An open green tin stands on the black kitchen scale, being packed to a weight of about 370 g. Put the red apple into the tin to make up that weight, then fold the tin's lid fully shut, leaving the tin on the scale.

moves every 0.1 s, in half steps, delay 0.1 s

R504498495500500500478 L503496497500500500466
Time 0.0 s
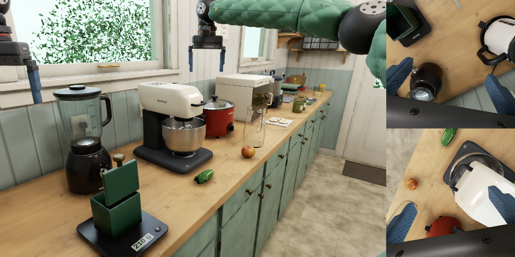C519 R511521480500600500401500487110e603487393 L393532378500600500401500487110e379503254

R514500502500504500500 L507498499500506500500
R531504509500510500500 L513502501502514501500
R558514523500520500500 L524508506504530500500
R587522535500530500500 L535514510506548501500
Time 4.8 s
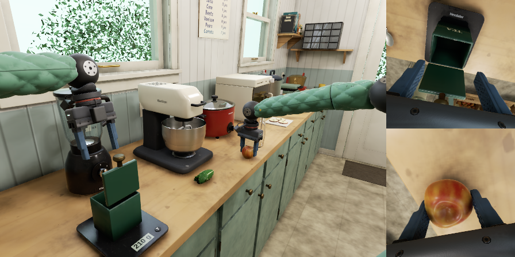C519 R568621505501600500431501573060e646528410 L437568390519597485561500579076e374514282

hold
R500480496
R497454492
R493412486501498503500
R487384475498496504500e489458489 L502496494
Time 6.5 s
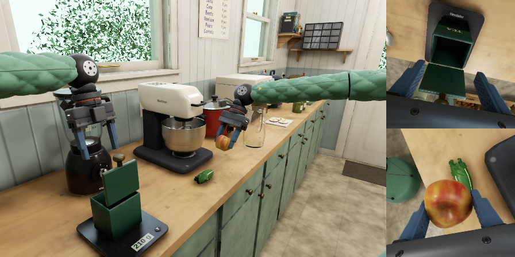C519 R526589453458584466437500577060e656523406 L437568390519597485561500579076e374514282

R397486410477504527500e460556527
R395488414478502525500e453562528
R389490418478500525500e440564529
R386488421480500526500e434568528
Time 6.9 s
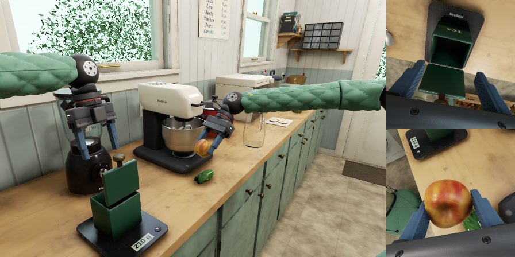C519 R504586435443569455438500579060e651531410 L437569390519597485561500579076e374514282

R385490423480500526500e427576528
R387490423480500526500e424582526
R388490422477498527500e418590524
R390490422477496527500e413598520
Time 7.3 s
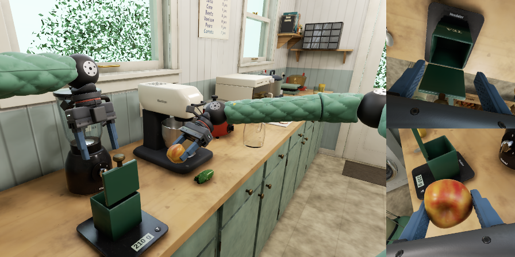C519 R481585420433551447438500578060e639542415 L437568390519597485561500579076e374514282

R396490427477494527500e407604515
R399490426476490527500
R406490425473482528500
R413492424472474529500
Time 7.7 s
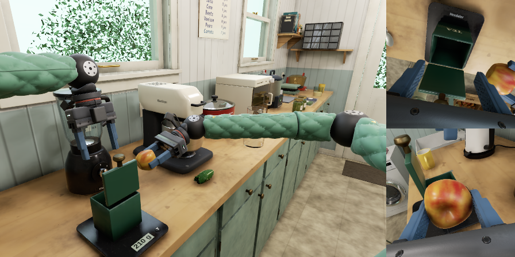C519 R456583404429526435433501574060e617567418 L437568390519597485561500579076e374514282

R426492425474476526500e386618482
R442492432479482519500e406582480
R460490441486488512500e429552483
R478492460493494506500
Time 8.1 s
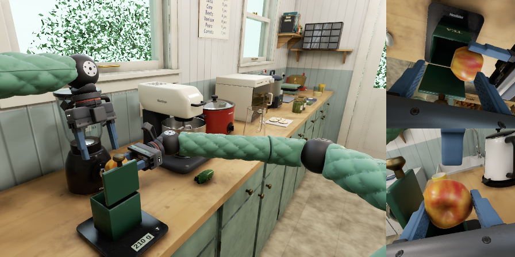C519 R442582391437505423422500563060e602582416 L437569390519597485561500579076e374514282

R491494481497498503500
hold
hold
hold
